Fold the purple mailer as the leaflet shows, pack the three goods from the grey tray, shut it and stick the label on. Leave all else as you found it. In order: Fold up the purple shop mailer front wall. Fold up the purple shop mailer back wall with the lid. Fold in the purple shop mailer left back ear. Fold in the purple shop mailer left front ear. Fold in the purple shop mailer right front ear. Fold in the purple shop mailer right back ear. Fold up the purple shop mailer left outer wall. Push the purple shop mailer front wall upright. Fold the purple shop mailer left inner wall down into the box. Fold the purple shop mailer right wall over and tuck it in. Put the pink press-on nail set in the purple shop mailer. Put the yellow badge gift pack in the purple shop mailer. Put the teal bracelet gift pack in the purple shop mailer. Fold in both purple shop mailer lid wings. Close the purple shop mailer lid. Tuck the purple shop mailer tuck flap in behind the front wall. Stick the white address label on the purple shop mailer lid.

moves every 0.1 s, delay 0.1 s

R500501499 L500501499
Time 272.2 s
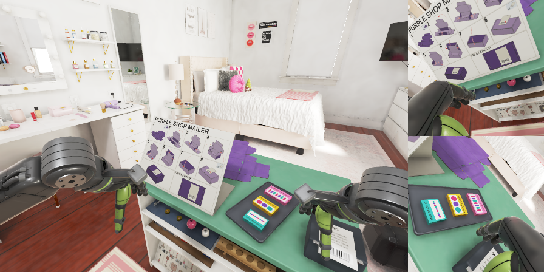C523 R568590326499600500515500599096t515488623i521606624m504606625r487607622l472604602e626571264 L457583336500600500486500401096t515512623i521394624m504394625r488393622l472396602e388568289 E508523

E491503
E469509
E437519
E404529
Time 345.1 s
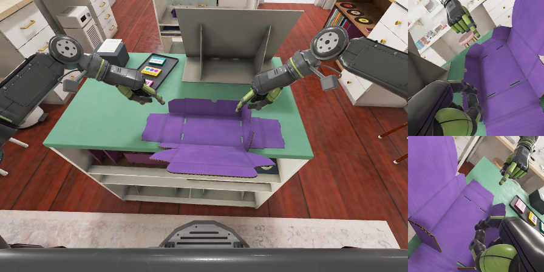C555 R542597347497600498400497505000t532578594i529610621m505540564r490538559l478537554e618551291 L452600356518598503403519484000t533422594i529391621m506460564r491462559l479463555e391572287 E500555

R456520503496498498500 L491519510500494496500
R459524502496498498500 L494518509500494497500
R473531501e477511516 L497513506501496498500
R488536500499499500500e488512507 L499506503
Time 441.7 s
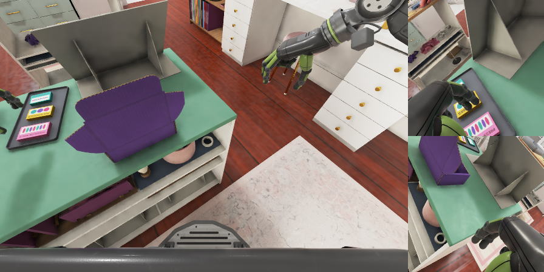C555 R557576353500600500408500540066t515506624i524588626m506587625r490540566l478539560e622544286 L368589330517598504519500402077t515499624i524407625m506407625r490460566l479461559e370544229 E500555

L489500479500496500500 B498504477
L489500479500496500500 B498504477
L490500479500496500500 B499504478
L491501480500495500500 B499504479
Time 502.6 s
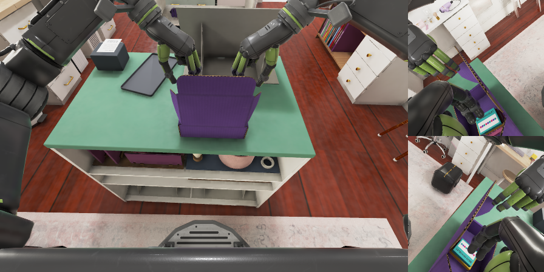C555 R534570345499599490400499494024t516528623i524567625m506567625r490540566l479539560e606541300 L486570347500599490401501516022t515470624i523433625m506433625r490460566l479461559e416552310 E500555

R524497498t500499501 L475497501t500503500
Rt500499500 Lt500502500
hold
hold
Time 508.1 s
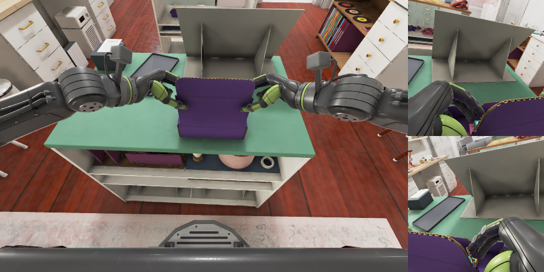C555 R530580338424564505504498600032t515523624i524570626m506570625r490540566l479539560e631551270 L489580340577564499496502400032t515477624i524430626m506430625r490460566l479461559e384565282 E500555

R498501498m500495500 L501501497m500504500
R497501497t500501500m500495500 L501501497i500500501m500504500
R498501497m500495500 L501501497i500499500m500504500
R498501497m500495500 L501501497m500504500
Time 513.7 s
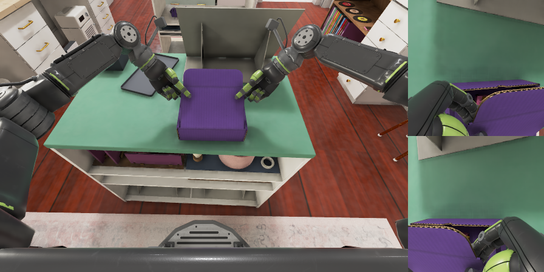C555 R529593355421533448502586551002t515535624i523553624m506551625r490543556l478542551e606551301 L490593356574533441498414449005t515465623i523443624m506446625r490457556l478458551e412565307 E500555

Ri500499500 Lt500497500i501500500m500504499l500501501
R500501500t500509497 Lt500495499i500501500
Rt500508498i501500500m499495498 Lt500496499m500503499
Rt500509497m499495497 L498501498500499500500t500499499i499500500m500501499l500499500
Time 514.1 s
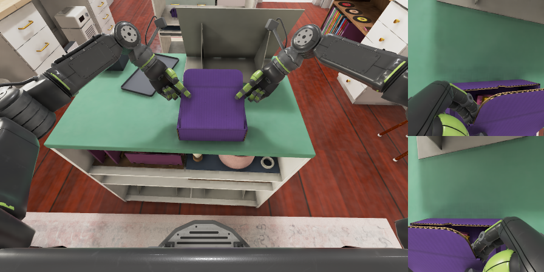C555 R529593356421533448502586551002t515534624i523553624m507551625r490543556l478542551e606552301 L490593357574533441498414449006t515466624i523443625m506446626r490458557l478459552e413565307 E500555

L496502497500498500500t500501500i500498500m500499500l500499499
Ri499499500 L493503497t500503500i500496500m500497500
Rt501511496i499498499m499494497 L492503499t500505500i500494500m499496499
Rt501512496m499493497 L488502500t500511500i500488500m500484499r500501502l500500501e495497498
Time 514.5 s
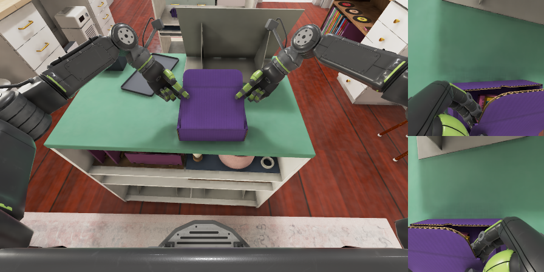C555 R529593356421533448502586551002t515535624i523553624m506551625r490543556l478542551e606552301 L488594356575533443499414449013t515469624i523439625m506443626r490458557l478458552e411565306 E500555

Rt501513496i500498499 L484502500t500511500i500487500m500486500r501503504l501502505e492496496
L482501500t500505500i501489500m500491500r500501506l501501503e491496495
Rt501511497i500499500 L481501500i501497500m500498500l501502505
Rt500508498i500501500m500495497 L479499500500501501500t500498500i500504500r500499503l501501504
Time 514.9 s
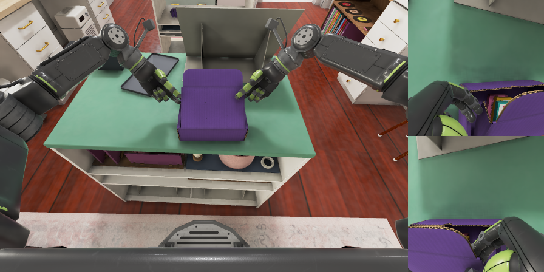C555 R529593356421533448502586551002t515535624i523553624m506551625r490543556l478542551e606551301 L481594356575533443499414449036t515478624i523425625m506430625r490460562l478460555e408564304 E500555

L477497499501503501500r500500502
Ri500500499 L473493497501505502500r500500502
Rt501505498i500501500m499497498 L471491495501506504500l500500501
Ri500501501l501500501 L481491495505509503500
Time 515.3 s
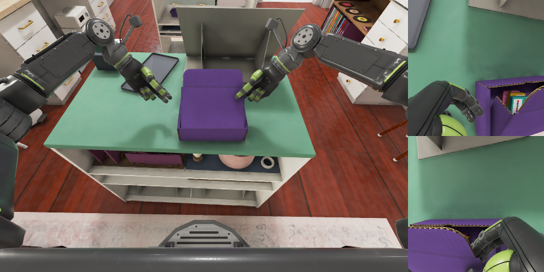C555 R529593356421533448502586551003t514534624i523553623m507551625r490543556l478542551e606551301 L470592356571535439498414448032t515477624i523429625m506430625r490459565l479461559e404562302 E500555

Rr500499501 L496493496509513501500
Rm500497499l501499501 L504494496512514500500
L505494496513514500500
L503494495513514500500
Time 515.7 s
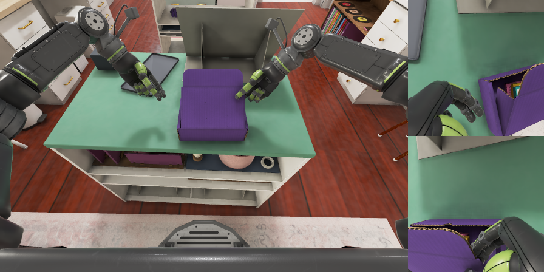C555 R529593356421533448502586551005t515533624i523555625m506552625r490542557l479541552e606551301 L467589354557548433488424436032t515477624i523430625m506430625r490459566l478461560e403560302 E500555

L504494495512514500500
L504494495512513500500
L504494495513513499500
L503494495513514499500e498492500
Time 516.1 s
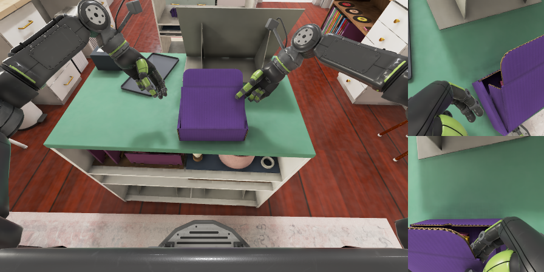C555 R529593356421533448502586551005t515533624i523555625m506552625r490542557l479541552e606551301 L468586352545559432476435428032t515477624i523430625m506430625r490459566l478461560e403559302 E500555

L503494495512514500500
L503493495512513500500
L503494495513513500500
L503494494513514499500
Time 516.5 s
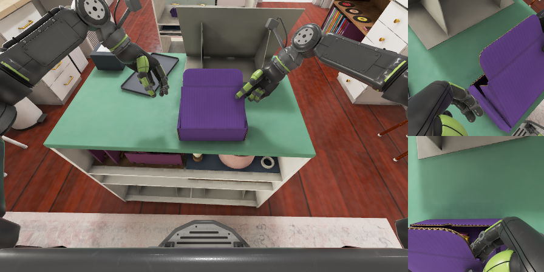C555 R529593356421533448502586551005t515533624i523555625m506552625r490542557l479541552e606551301 L469584351531571437460450423032t515477624i523430625m506430625r490459566l478461560e402556302 E500555

L503494494512514499500
L503494494512513500500
L504494494513513500500
L504494494513514500500
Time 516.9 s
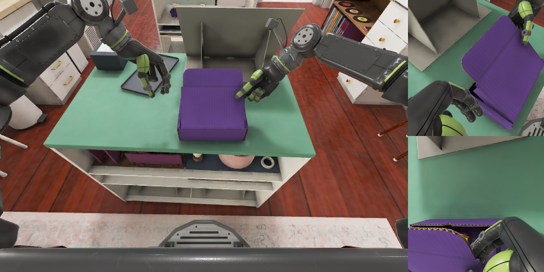C555 R529593356421533448502586551005t515533624i523555625m506552625r490542557l479541552e606551301 L470581349519582447444464425032t515477624i523430625m506430625r490459566l478461560e401556301 E500555

L503495494512514500500
L502495494512513499500
L502495494512513499500
L503494493512514500500
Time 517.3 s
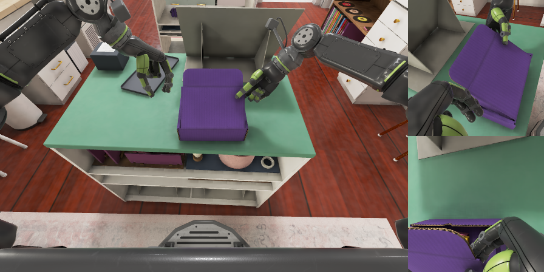C555 R529593356421533448502586551005t515533624i523555625m506552625r490542557l479541552e606551301 L471579347508592462427480434032t515477624i523430625m506430625r490459566l478461560e399556300 E500555

L503494493512514500500
L503495494513514500500
L502495494513513499500
L502495493512513499500
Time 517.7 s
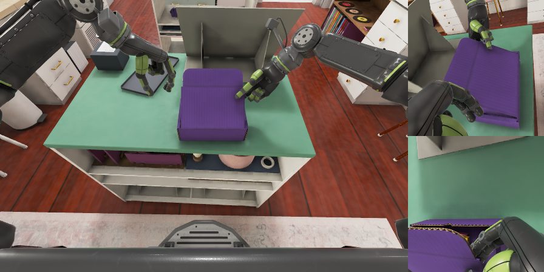C555 R529593356421533448502586551005t515533624i523555625m506552625r490542557l479541552e606551301 L472577345502597477416490446032t515477624i523430625m506430625r490459566l478461560e398556299 E500555

L502495493512514500500
L503495493512514500500e496495497
L502496493511513500500e495497496
L501498496508508500500
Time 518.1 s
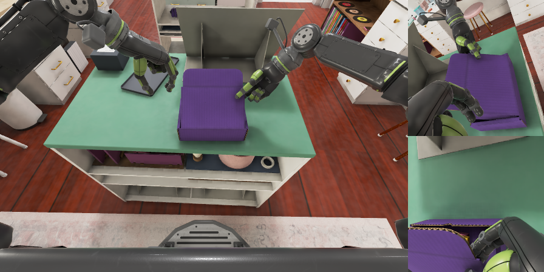C555 R529593356421533448502586551005t515533624i523555625m506552625r490542557l479541552e606552301 L473574343500600496407498464032t515477624i523430625m506430625r490459566l478461560e396556297 E500555

L500500498
hold
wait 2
Lt512494500i501490501m500496501r500501501
Lt538476493i503468498m500482503r500501516l501501503
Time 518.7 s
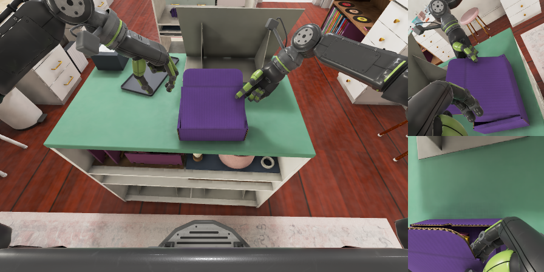C555 R529593356421533448502586551005t515533624i523555625m506552625r490542557l479541552e606551301 L473574343499600500405500468032t516477624i523429625m506430625r490459566l478461560e395556296 E500555

Lt550457478i503444486m500452500r497481544l497494527
Lt538443462i502442473m499435487r493431549l488463544
Lt504440455i500464478m498445480r493400516l478426526
Lt488458467i500483485m498465478r496420491l483425499
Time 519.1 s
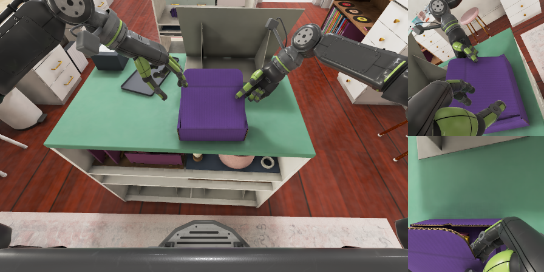C555 R529593356421533448502586551005t515533624i523555625m506552625r490542557l479541552e606551301 L473574343499600500405500468043t567437605i526375614m506383626r487440612l476454588e395556296 E500555

Lt491481483i500493493r500469488l494458488
Lt496497499i501499500m500501500r500493495l499489493
Lt497507510i502509509m500546521r501521512l500506504
Lt490515517i502524519m501596504r504572509l507537513
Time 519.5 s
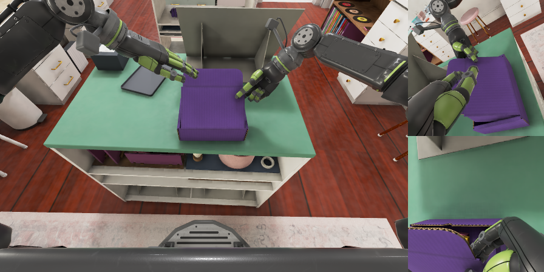C555 R529593356421533448502586551005t515533624i523555625m506552625r490542557l479541552e606551301 L473574343499600500405500468029t560398573i527358598m504350606r483364606l458384592e395556296 E500555

Lt480520517i502526518m501599457r507597472l517573494
Lt478518511i501520512m500560439r506572441l517569463
Lt483509505i500511506m500516456r503528449l520536454
Lt493502500l508507469
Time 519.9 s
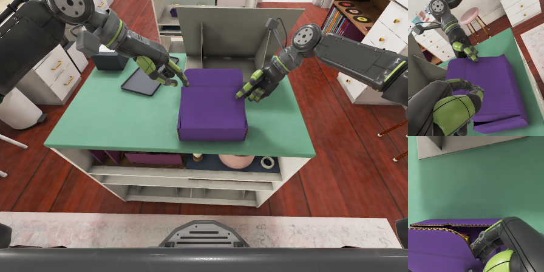C555 R529593356421533448502586551005t515533624i523555625m506552625r490542557l479541552e606551301 L473574343499600500405500468000t540417593i529385619m505460579r490461584l472457587e395556296 E500555

Lt499502501m500500496r500500497l500500490
L501502498500501500500i500501500r500500498l500500497
L509511491501507500500t500503501r500500498l500500498
L519523483503514500500t499501500r500500498l500499497
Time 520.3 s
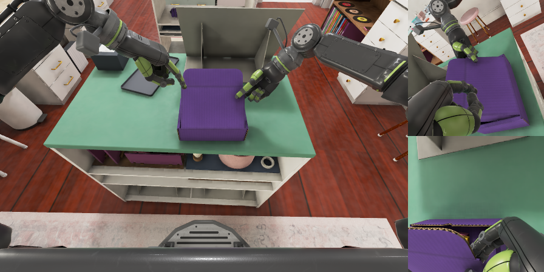C555 R529593356421533448502586551005t515533624i523555625m506552625r490542557l479541552e606551301 L473574343499600500405500468000t533421595i529390622m505460565r490464563l478463557e395556296 E500555

L524529479504517500500t500500499r500500498l500500498
L524529479504517500500l500499499
L525530485503514500500r500499499
L525532492502510500500r500499499
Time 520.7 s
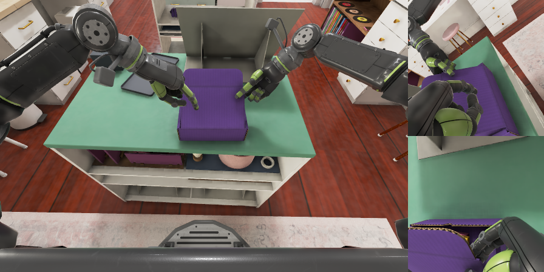C555 R529593356421533448502586551005t515533624i523555625m506552625r490542557l479541552e606551301 L483585335500600505400500491000t533422595i529390621m505460564r490464560l478463555e398562298 E500555

L522531499501506500500
L516526504500502500500r500499499
L509519504499500500500
L502514503
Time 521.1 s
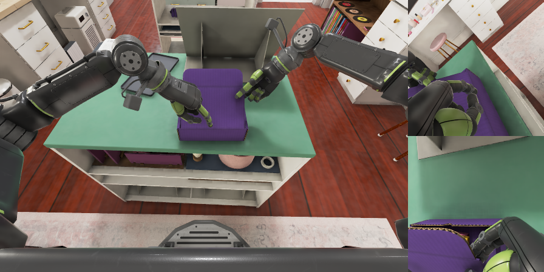C555 R529593356421533448502586551005t515533624i523555625m506552625r490542557l479541552e606551301 L492597335500600507400500501000t533422594i529390621m505460564r490463559l478462554e404569301 E500555

L500512502499500500500
L499511501
L500511501499500499500
L500511501e500500500
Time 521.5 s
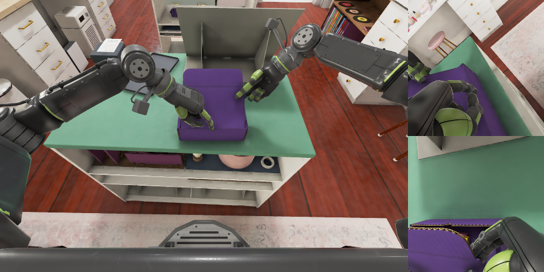C555 R529593356421533448502586551005t515533624i523555625m506552625r490542557l479541552e606551301 L493603336499600505400499501000t533422594i529390621m505460564r490462559l478462554e406571301 E500555

L500507500499500500500
L499503501
hold
Li498501501
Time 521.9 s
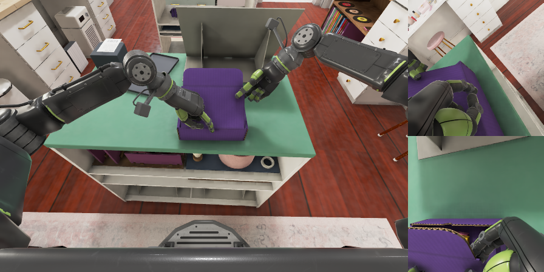C555 R529593356421533448502586551004t515533624i523555625m506552625r490542557l479541552e606551301 L493605337500600504400500501000t533422594i530389621m505460564r490462559l478462554e406572301 E500555

hold
L500496500
Rt500506499m499496498 L500489500501500500500
Rt500507499m499495498 L500487502502500500500i498500500
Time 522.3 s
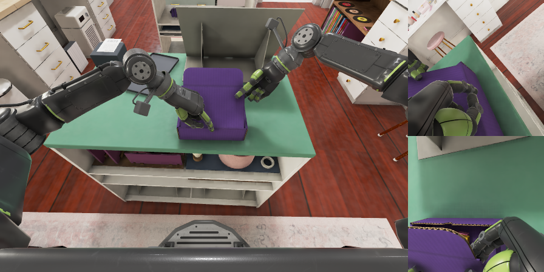C555 R529593356421533448502586551005t515533624i523555625m506552625r490542557l479541552e606551301 L493603337500600504400500501000t533422594i529390622m505460564r490462559l478462554e406571301 E500555

Rt500508498i500499499 L500490504i499500500
Rt500510497i500498499m500494497r499501499 L500498503i501500500
Rt500511497l500501499 L500505501
Rt501512496i500498499m500493496 L499509500499500500500
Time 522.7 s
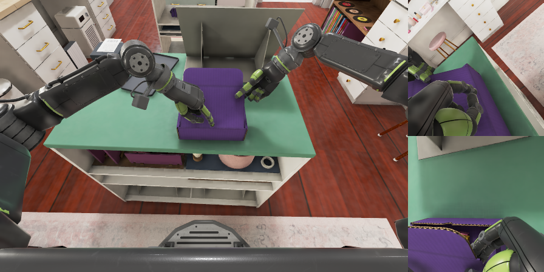C555 R529593356421533448502586551003t515534624i523553624m506551625r490543557l479541552e606551301 L493601338500600505400500501000t533422594i528390622m505460564r490462559l478462554e406570302 E500555

Rt501513496i499498499r500500499 L499509499
Rm499492496 L500509499
Rt500510497m499493496 L500510500i500499499
Rt500512497m498492496 L499509500i499501500
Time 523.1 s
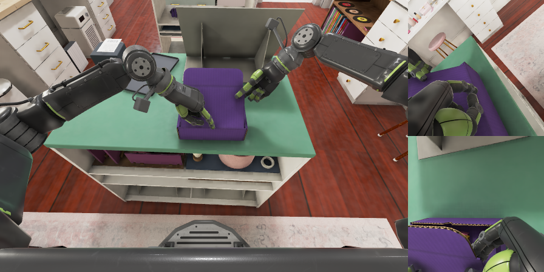C555 R529593356421533448502586551002t515535624i522553623m507551625r490543556l478542551e606551301 L493604338501600504400501502000t533422594i531388621m505460564r490462559l478462554e406571302 E500555

Rt500512496 Li497502500
Li496504502
Rm500492496 L499505500500499502500i496504502
L499504500
L499500501i496506502
L499494502501500502500i496506502
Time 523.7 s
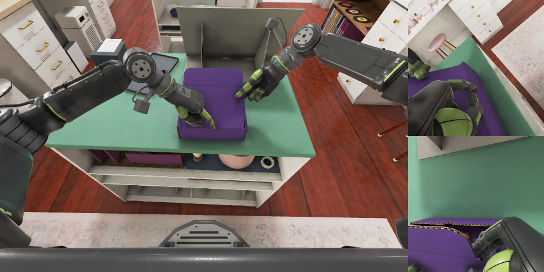C555 R529593356421533448502586551002t515535624i522553623m506551625r490543556l478542551e606551302 L493604338502600504400502502000t533422594i531387620m505460564r490462559l478462554e406572302 E500555

L499490504i496506502
L499490504502500501500i497503501
L499496502i501499500
L500503500500500500500i502497499
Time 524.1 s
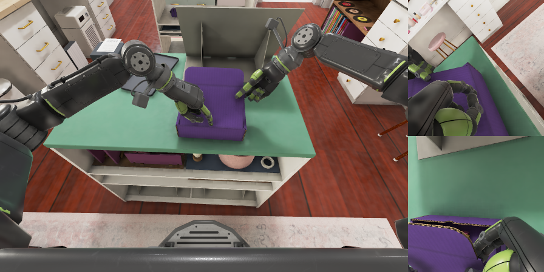C555 R529593356421533448502586551002t515535624i522553623m506551625r490543556l478542551e606551301 L493601340500600505400500502000t533422594i526393622m505460564r490462559l478462554e407570302 E500555

L500508499499500500500
L500509499499500500500
L500508499
L500509500i500501501
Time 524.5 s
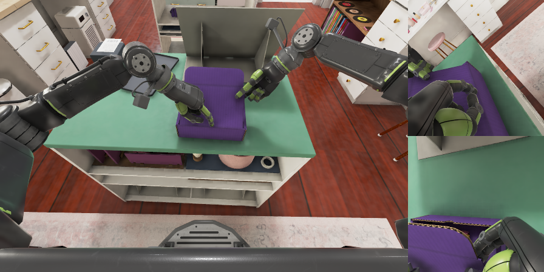C555 R529593356421533448502586551002t515535624i522553623m507551625r490543556l478542551e606551301 L493603340500600504400500503000t533422594i529390621m505460564r490462559l478462554e407571302 E500555

L499509500499500501500
hold
Li497504502
hold
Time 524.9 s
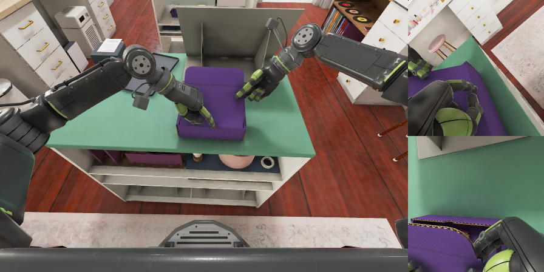C555 R529593356421533448502586551002t515535624i522553623m506551625r490543556l478542551e606551302 L493604340502600503400502503000t533422594i531387620m505460564r490462559l478462554e407572302 E500555

Rt500510497m499494497
R501502500t500504499i500499500m500497499 Li496504502
R502503501500499500500t500499500i500501500m500501500 Li496505502
R504504501t500497500i500503500m500503500
R507504501t500496500i500505500m500505500 Li496505502
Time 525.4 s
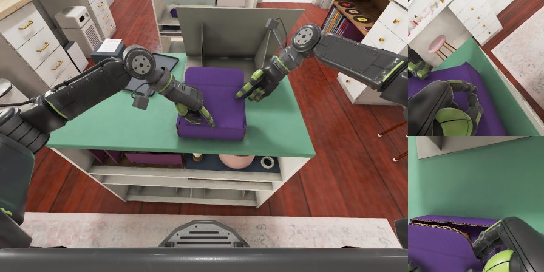C555 R529593356422533447501586551005t516532624i522554624m507552626r490543556l478542551e606552302 L493604340503600503400502503000t533422594i530387620m505460564r490462559l478462554e407572302 E500555

R512503500t499489499i501515501m500519499r500498504l500500502e505496496 Li496506502
R517501500t499490499i501517501m500516500r500499504l500499503
R519500500t499491499i501514501r500497504l500499503 Li495507502
R519500499i500503500r500499505l501498505 Li495508503
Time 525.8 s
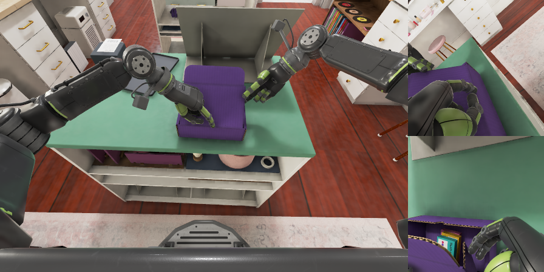C555 R535594357422533447502586551034t515520624i523570625m507569625r490541560l478541553e607551301 L493604340503600503400503504000t533422594i530388620m505460564r490462559l478462554e407572302 E500555

R520499498500498499500t500502500i500498500r500499505 Li495508503
R522497497500497498500t500505500r500501503l501499504 Li501500500
R526493495500496498500t500505501r500500502l500500502 Li503496499
R528491493501494497500
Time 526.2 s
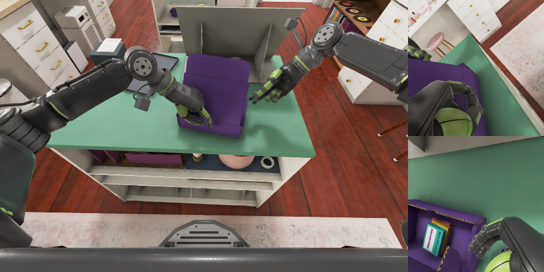C555 R545593356424534445502586551034t515521624i524570625m506570625r490540565l479539558e610551298 L493605340500600503400500503000t533422594i526394623m505460564r490462559l478462554e407572302 E500555

R518491497505490497500r500500501l500500501 Li502497499
R504494502509487499500t500501500e494491504
R496496503511486500500e493492506
R496495503512486500500e494495505
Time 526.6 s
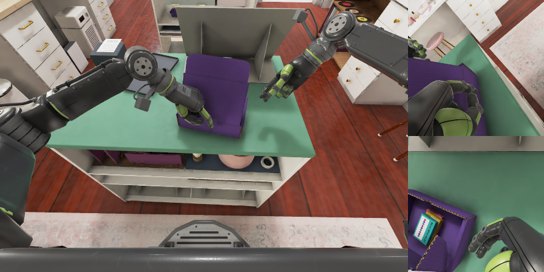C555 R551590355434542437495581559032t515523625i524570625m506570625r490540566l478539559e611549297 L493605340500600503400500503000t533422594i529390622m505460564r490462559l478462554e407572302 E500555

R497495503512485500500
R497495503512486501500
R497495503512486501500
R496496502512486500500
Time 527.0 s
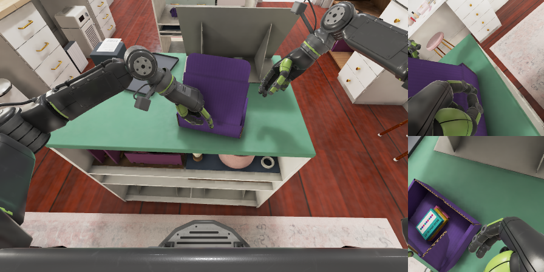C555 R551588357448553433481569570031t515524625i524570625m506570625r490540566l479539560e608547299 L493605340500600503400500503000t533422594i529390621m505460564r490462559l478462554e407572302 E500555

R496496502512486500500
R497495502512486501500
R497495502512486501500
R497495502512486500500
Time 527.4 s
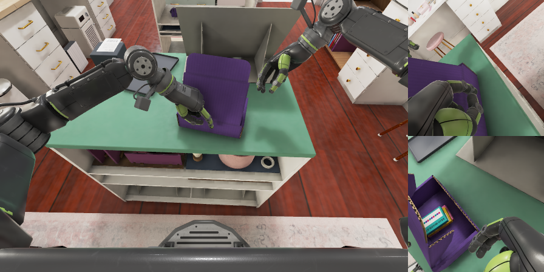C555 R550586358461565434464555575031t515524625i524570625m506570625r490540566l479539560e607547300 L493605340500600503400500503000t533422594i529390621m505460564r490462559l478462554e407572302 E500555

R497495502512486500500
R497496502512486500500
R497496501512486501500
R497495501512486501500
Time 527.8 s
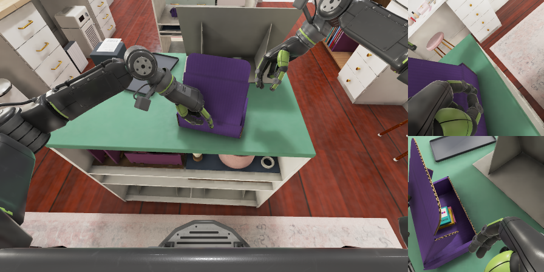C555 R549585359475576441448541575031t515524625i524570625m506570625r490540566l479539560e606546301 L493605340500600503400500503000t533422594i529390621m505460564r490462559l478462554e407572302 E500555

R498496501512486500500e498494502
R497495501512486500500
R497495501512486501500
R497496501512486501500
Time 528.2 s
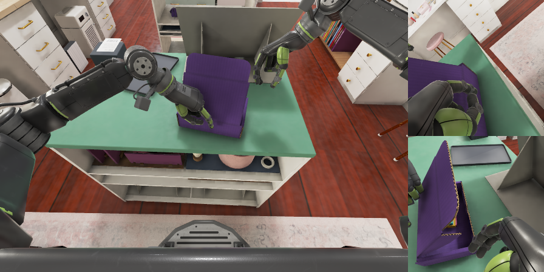C555 R549583361486586451432527568031t515524625i524570625m506570625r490540566l479539560e606545301 L493605340500600503400500503000t533422594i529390621m505460564r490462559l478462554e407572302 E500555

R498497501512486500500
R498497501511486500500
R498496500511486501500
R497496500512486501500
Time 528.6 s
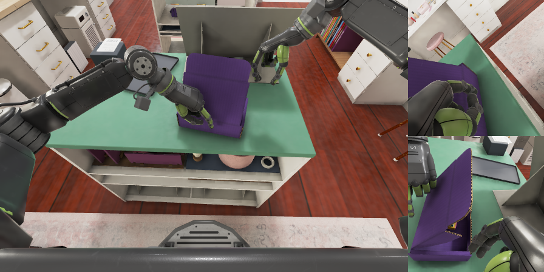C555 R548581362494594465419516556031t515524625i524570625m506570625r490540566l479539560e606545301 L493605340500600503400500503000t533422594i529390621m505460564r490462559l478462554e407572302 E500555

R498496501512486500500
R498496501512486500500
R498496500512486501500
R498496500512486501500e503497497
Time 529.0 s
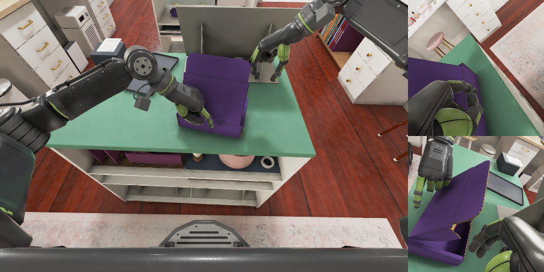C555 R548579364499598482408506539031t515524625i524570625m506570625r490540566l479539560e607546301 L493605340500600503400500503000t533422594i529390621m505460564r490462559l478462554e407572302 E500555

R498497500511486500500
R498497501511487500500
R499498500507491500500
R500500499503497500500
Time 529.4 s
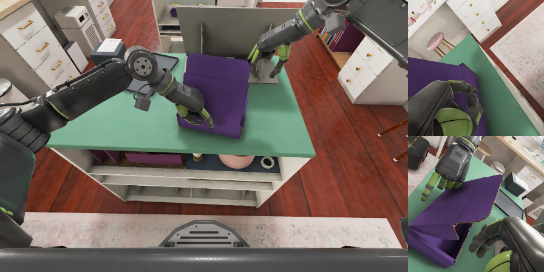C555 R547578365500600499402500521031t515524625i524570625m506570625r490540566l479539560e608546300 L493605340500600503400500503000t533422594i529390621m505460564r490462559l478462554e407572302 E500555

hold
hold
R503480496500502500500t500495500i500505501m500505500
R504461493500505500500t500483500i500517501m500517500 Ll500501500
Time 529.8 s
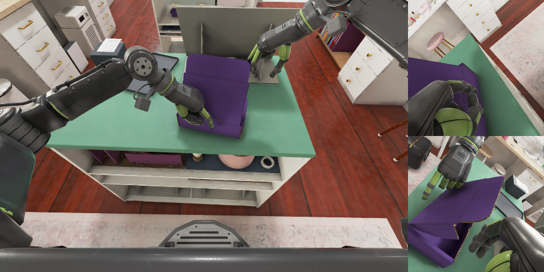C555 R547577365500600500402500520031t515524625i524570625m506570625r490540566l479539560e608546299 L493605340500600503400500503000t533422594i529390621m505460564r490462559l478462554e407572302 E500555

R493458488500506500500t500472500i500527500m500528500
R478469485499506500500t501471499i500527499m500530500
R466479487499505500500t500479498e489483507
R458488492498504501500i500508499e483485511 Ll500499500
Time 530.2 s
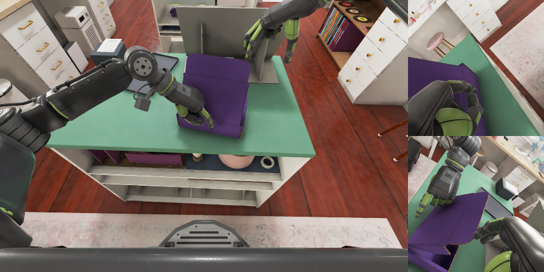C555 R542561360500600500404500529092t515493625i524600626m507601626r490540566l479539560e608540299 L492605340500600503400500503000t533422594i529390621m505460564r490462559l478463554e407572302 E500555

R453497499497502502500t500497499i500504499e474490517
R451504504496500502500
R451507507495500502500
R454509508495500502500
